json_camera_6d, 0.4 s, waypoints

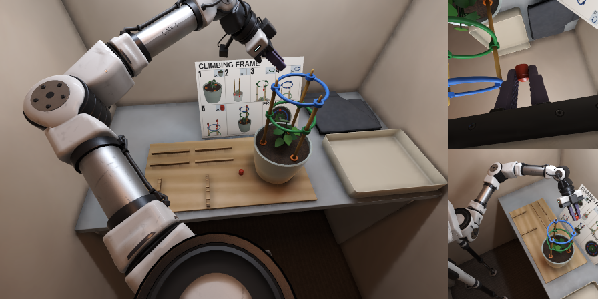R 151 -236 560, 74 37 56, -6 -80 60, 17. Camera 1461, 0 -62 -78
{"arm": {"position": [0.151, -0.236, 0.560], "rotation": [-0.668, 0.476, 0.572, -0.058, -0.800, 0.598], "gripper": 0.017}}

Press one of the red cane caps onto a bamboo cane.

{"arm": {"position": [0.194, -0.236, 0.495], "rotation": [-0.667, 0.505, 0.547, -0.084, -0.781, 0.618], "gripper": 0.000}}
